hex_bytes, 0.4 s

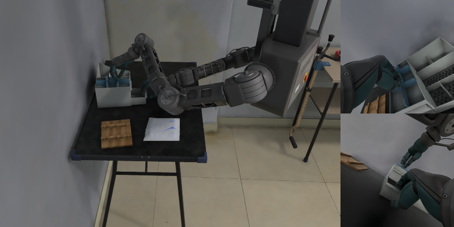R -104 926 1358, -63 77 -10, -77 -64 -6, 31, tips 15 24 125, 21 70 125, 4 70 125, -13 71 122. L -249 812 1348, -17 98 -8, 96 18 19, 0, tips 15 -41 124, 20 -52 126, 5 -56 125, -13 -48 121. Base. Camera 1737, 1 61 79, 100 -2 0

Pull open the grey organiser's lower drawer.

80B6986457F68257FEB018008008008008008008008008007FF7F47FF800800800800800800FFF800800800800800800800800800800800800800800800
